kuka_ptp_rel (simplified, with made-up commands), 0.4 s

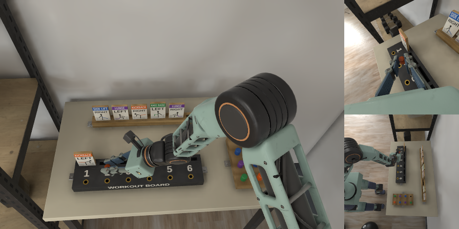R joints -28 41 4 119 -60 -35 -159, 441 418 918, 20 73 -65, 96 -27 0, 18. Torso joints 397. Base. Camera 8 281 1757, 60 -8 -80, -8 -100 3

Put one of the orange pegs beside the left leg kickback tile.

PTP_REL {A1 -11.50, A2 4.31, A3 -3.11, A4 -5.86, A5 8.95, A6 1.74, A7 0.36}
GRIP(0.0)
